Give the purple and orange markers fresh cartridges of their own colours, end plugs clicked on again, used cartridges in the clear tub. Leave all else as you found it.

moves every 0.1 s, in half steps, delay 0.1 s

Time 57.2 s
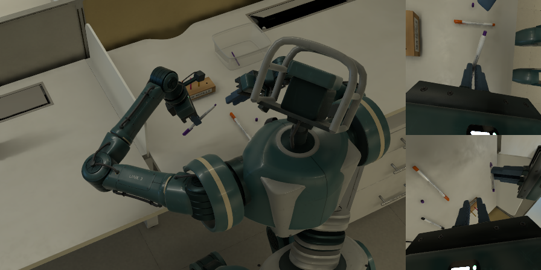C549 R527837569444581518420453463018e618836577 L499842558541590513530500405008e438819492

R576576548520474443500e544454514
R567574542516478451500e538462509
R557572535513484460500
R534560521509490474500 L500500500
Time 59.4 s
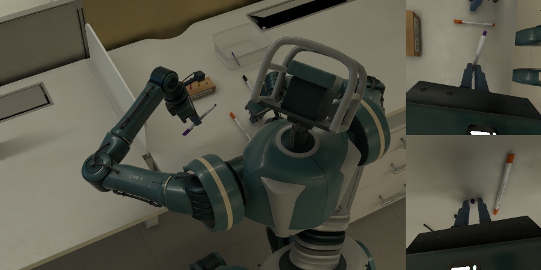C549 R546867581482595526419500442016e628833576 L499842558541590513530500405008e438819492

hold
hold
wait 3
R500498500
R499490498501500502500
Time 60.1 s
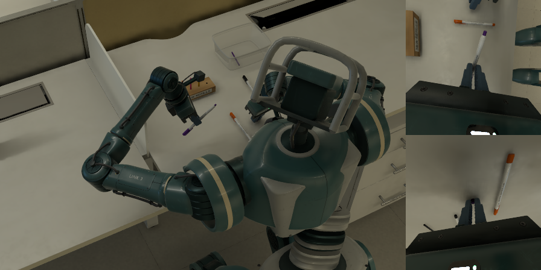C549 R546867581482595526419500442008e628833576 L499842558541590513530500405008e438819492

R497470497499502504500
R489450493495504510500
R469428480488508523500
R452412467482514537500
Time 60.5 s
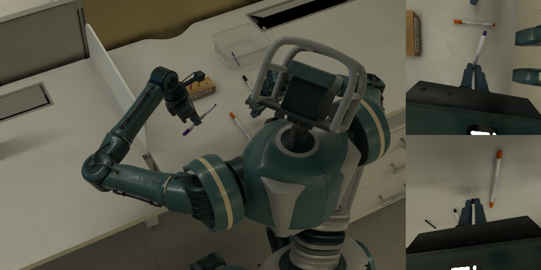C549 R543857579474594523417491445008e627830577 L499842558541590513530500405008e438819492

R437402459476520549500e478508503
R427396454472522559500e472518498
R426398452472524559500
R427400454474524556500
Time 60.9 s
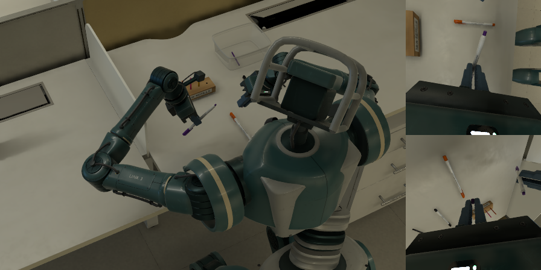C549 R528836569443581513421450464008e621833578 L499842558541590513530500405008e438819492

R436428463479518546500
R445458471485512534500
R459490481491506519500
R469512489
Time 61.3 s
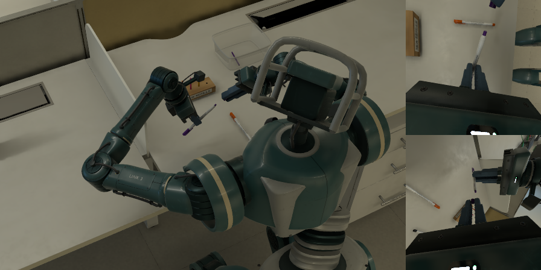C549 R517825563425566510434428478008e613837577 L499842558541590513530500405008e438819492

R482516495
hold
R498502501
hold
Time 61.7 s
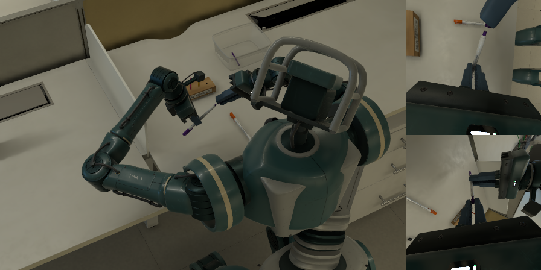C549 R514827562425565510434428478008e612838576 L499842558541590513530500405008e438819492

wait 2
R497502499
R496504499499500498500
R496504499
R496504499499500498500
R496504499
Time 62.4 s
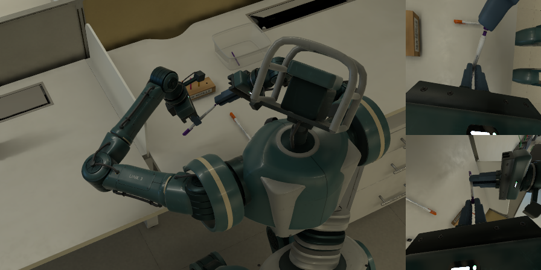C549 R514828562425566510434428479008e611838576 L499842558541590513530500405008e438819492

R496504499
R495504497
R495506497
R496504499
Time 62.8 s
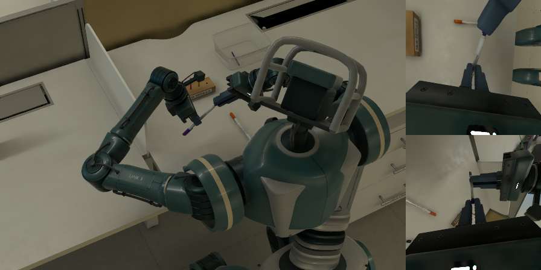C549 R513829562426566510433429479008e610839576 L499842558541590513530500405008e438819492

R496504499
hold
hold
hold
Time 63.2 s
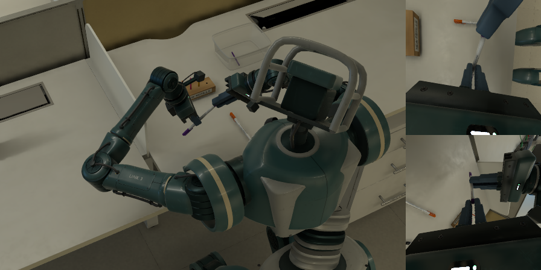C549 R512830562426566510433428479008e610839576 L499842558541590513530500405008e438819492

R497502499
R497504499 L503498501499500498500
R495506497 L505496503501500497500
R493508498 L509494503501500496500
R491510497 L514490504503500495500
R488514495 L516488505
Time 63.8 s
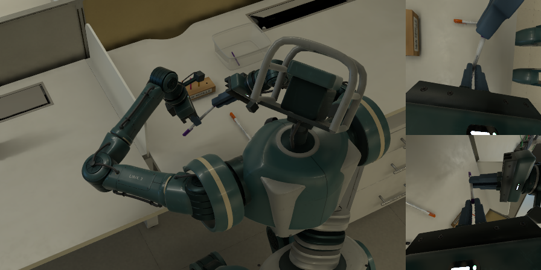C549 R512830562425566511434428479008e609839576 L499843558541590513530499405008e438819492

L516486505
R490516495 L514484504504502492500
hold
hold
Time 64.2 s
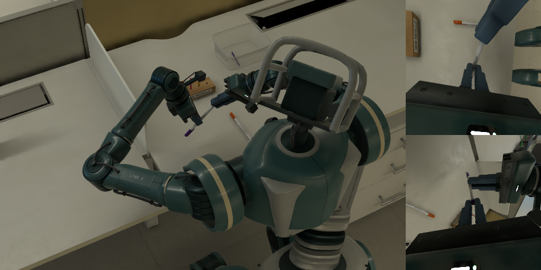C549 R511830562425565511434428478008e609839576 L500843558542590513530499405008e438819492

hold
R492512496 L509488503
hold
R497508497 L505490503501500497500
R499506498 L503494501502500499500
R502502499e499506496 L498496501
